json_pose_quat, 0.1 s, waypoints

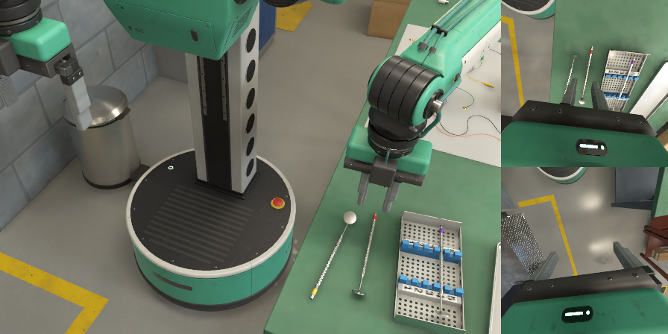R 598 115 285, 0 0 -100, 0 100 0, 110. L 410 535 103, -1 0 -100, -6 100 0, 28. Camera 952 558 674, -65 -28 -70, -40 92 0
{"right": {"position": [0.598, 0.115, 0.285], "rotation": [0.001, 0.000, -1.000, 0.001], "gripper": 0.110}, "left": {"position": [0.410, 0.535, 0.103], "rotation": [0.004, 0.032, -0.999, -0.002], "gripper": 0.028}}

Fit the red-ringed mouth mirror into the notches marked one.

{"right": {"position": [0.598, 0.115, 0.284]}, "left": {"position": [0.409, 0.540, 0.080], "rotation": [0.001, 0.000, -1.000, 0.000]}}
